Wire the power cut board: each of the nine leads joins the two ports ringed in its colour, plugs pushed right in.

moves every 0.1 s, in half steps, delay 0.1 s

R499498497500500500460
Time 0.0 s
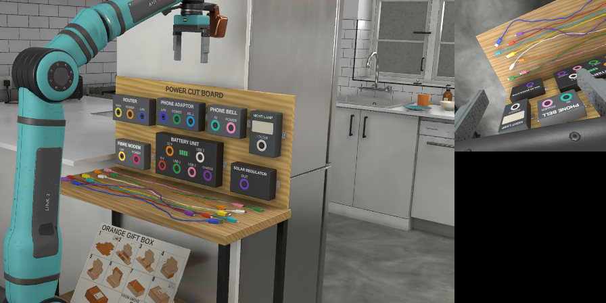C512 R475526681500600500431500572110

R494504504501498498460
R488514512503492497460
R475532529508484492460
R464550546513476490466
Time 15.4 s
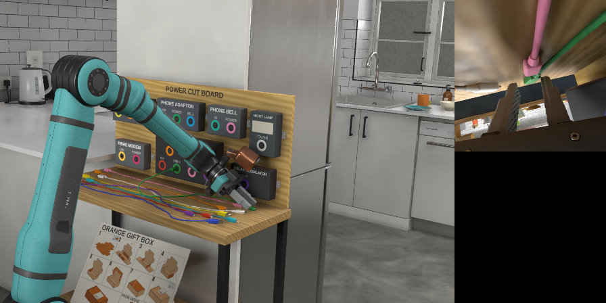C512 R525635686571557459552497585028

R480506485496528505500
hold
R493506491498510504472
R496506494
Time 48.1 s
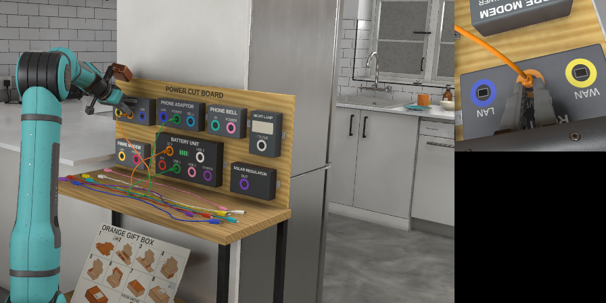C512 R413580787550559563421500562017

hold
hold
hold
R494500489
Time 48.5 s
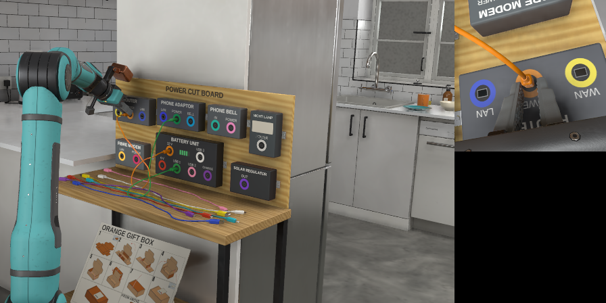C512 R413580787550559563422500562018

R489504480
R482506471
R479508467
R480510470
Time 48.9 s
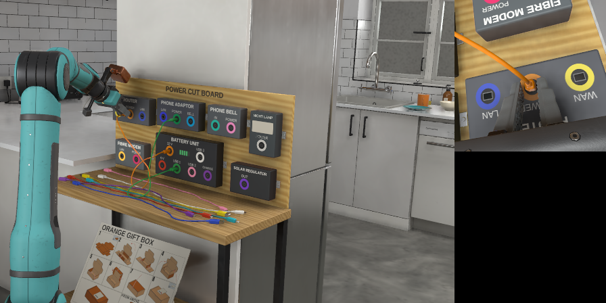C512 R410582783550559564421500562018

R483508473
R490502483
hold
hold
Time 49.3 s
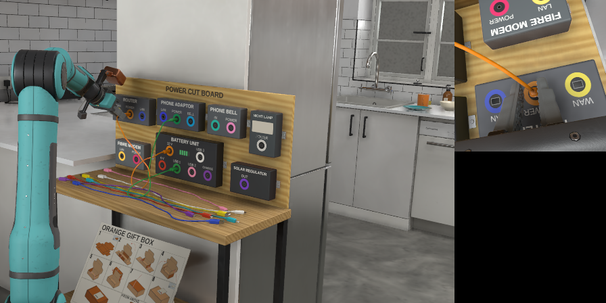C512 R407583780550559564421500562018

R501498498500500500491
hold
hold
hold
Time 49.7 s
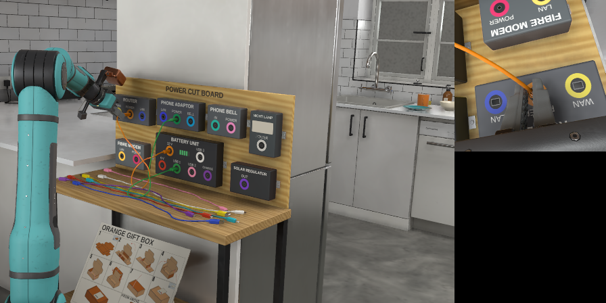C512 R408583780550559563421500562008

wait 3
R504496502
R508496508
R511498511
R510500513
R512502512
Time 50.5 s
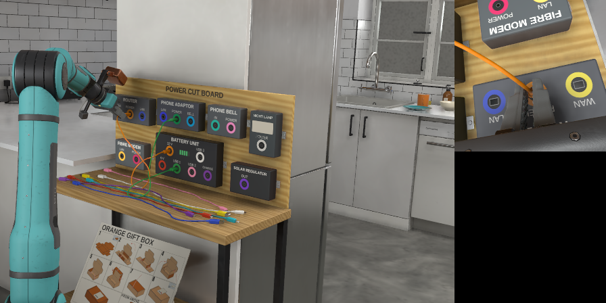C512 R408583781550559563421500562008

R515502517
R515504517
hold
hold
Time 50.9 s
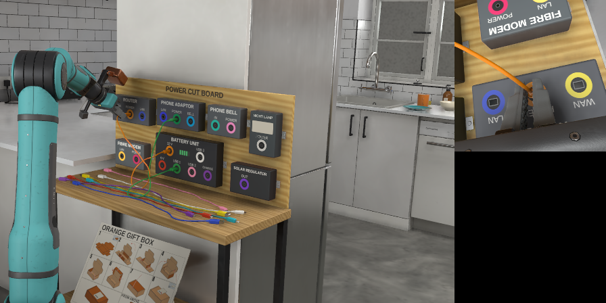C512 R408583781550560563422500562008

R506500507
R501498498501498498516
R500496496
hold
hold
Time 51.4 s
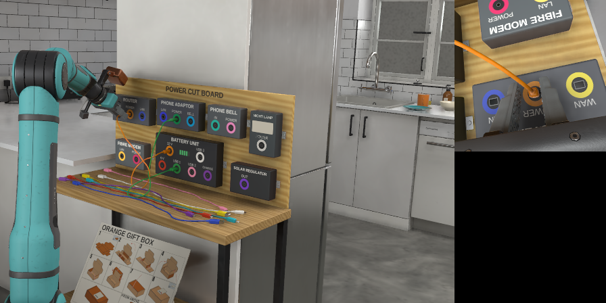C512 R409584782550560563421500562024

R495490491
R489484485
R481476473
R461462453500492500500
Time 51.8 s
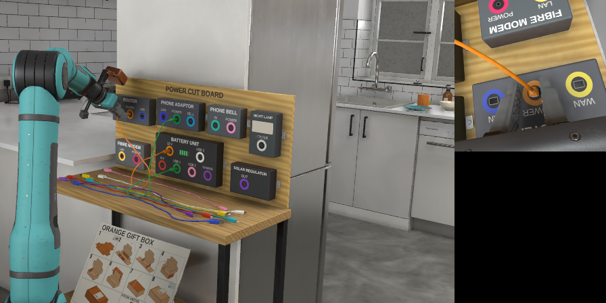C512 R408582781550559563421500561024

R444458442499484502500
R435468443497472503500
R433486453494462504500
R439504464494456504500
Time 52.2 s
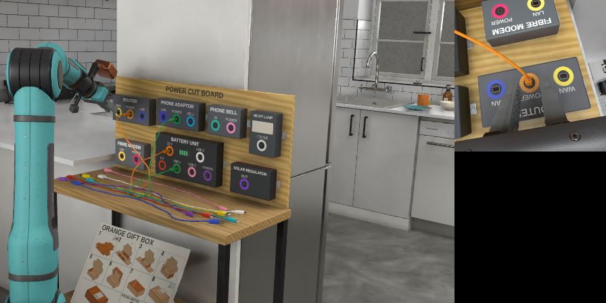C512 R398576771541560568414500552024

R444508472494454504483
R450514479494454504500
R453516483492454503500
R453520487493454501500
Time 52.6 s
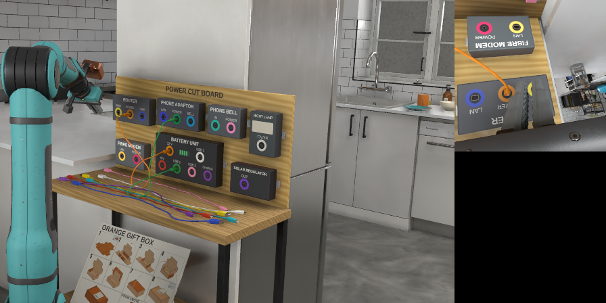C512 R387578767520564574403500525004

R455520488493454501500
R458522491493454501500
R460522492493454501500
R461524495493454501500
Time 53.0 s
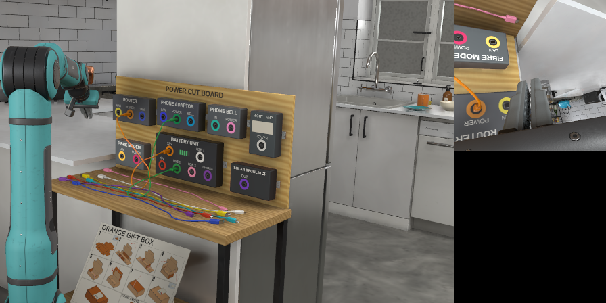C512 R379583765498568574400501496004

R459526494494454500500
R461530495494454500500
R460536492494454498500
R462542493494454498500
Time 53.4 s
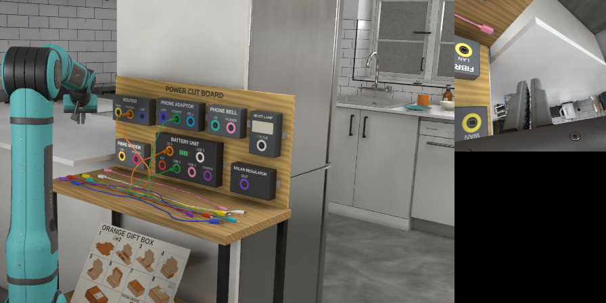C512 R372588764478571567405500468004

R460546492496454498500
R460552492498454499500
R460560492498454499500
R460570492499454502500
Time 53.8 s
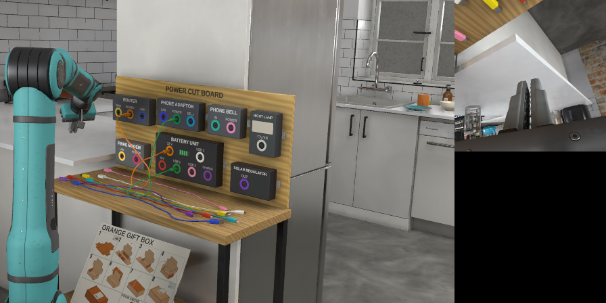C512 R364598763460572556419501442004

R464580492501454503500
R480592496501456503500
R502594501503462503500
R533584509501472503500
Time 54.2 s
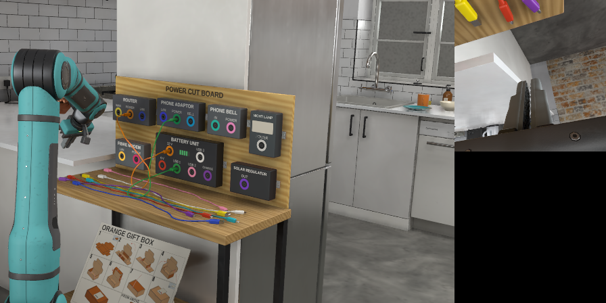C512 R359613763446572543438501421004

R559564514501484503500
R576544516500492500500
R579532518
R569524516
